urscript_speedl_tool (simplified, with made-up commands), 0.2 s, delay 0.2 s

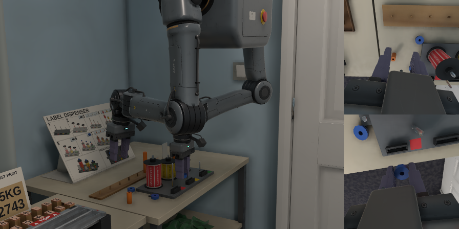R 30 483 1432, 0 100 0, 52 1 85, 28. L -199 408 1429, -12 99 7, 66 2 75, 40. Base. Camera 1347, 0 18 98, 100 2 0

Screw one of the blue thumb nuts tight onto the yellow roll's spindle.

right: speedl(in_tool([0.155, 0.132, -0.126, 0.00, 0.00, 0.00]), a=5)
right: rq_move(253)
left: speedl(in_tool([0.000, 0.000, 0.000, 0.00, 0.00, 0.00]), a=5)
left: rq_move(146)
set_base([0.000, 0.000, 0.00])
